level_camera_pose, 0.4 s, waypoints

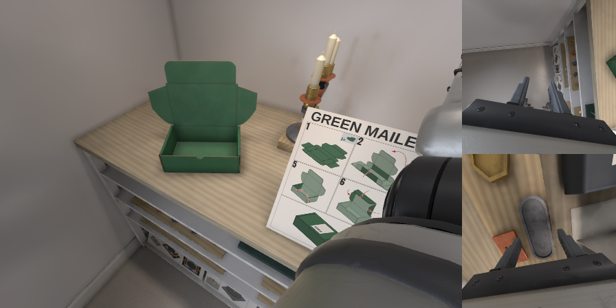R 558 434 306, 0 100 0, -51 0 -86, 72. L -368 263 122, -24 93 29, 77 0 64, 39. Base. Head -40 42. Camera 488, 0 67 74, 100 0 0
R640609326500600500449500414072 L408566281476593529577500564039 B500500500 E500500

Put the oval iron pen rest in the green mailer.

R640615326500600500449500414032 E501500
